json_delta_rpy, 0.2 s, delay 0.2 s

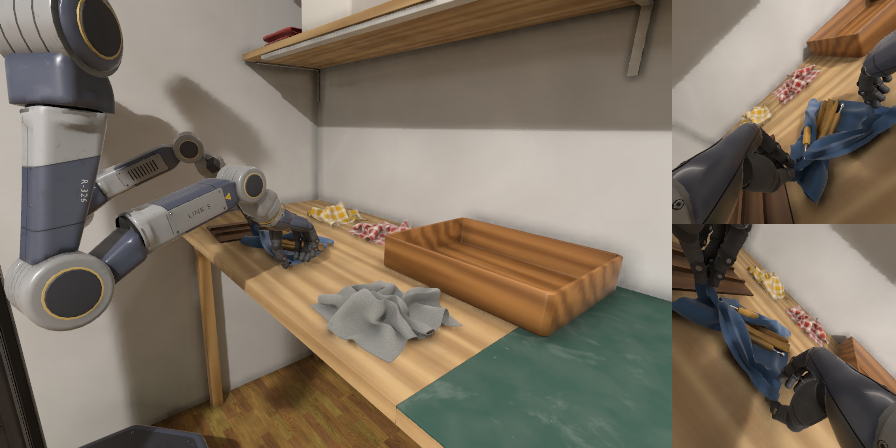R 438 -91 778, 13 5 -99, 94 30 14, 27, tips 15 26 124, 21 68 125, 4 68 125, -12 68 122, -28 70 109. L 433 107 829, 14 -1 -99, -99 10 -14, 0, tips 15 -39 125, 21 -52 126, 4 -50 125, -13 -47 122, -28 -49 109. Base. Camera 74 -766 1070, 56 78 -27, 81 -58 1

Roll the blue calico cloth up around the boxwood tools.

{"right": {"position": {"x": 0.3, "y": -0.8, "z": 13.8}, "rotation": {"roll": 0.0, "pitch": 0.1, "yaw": 1.5}, "grip": 0.32, "ring": {"ring_x": 0.0, "ring_y": 1.0, "ring_z": 0.0}}}
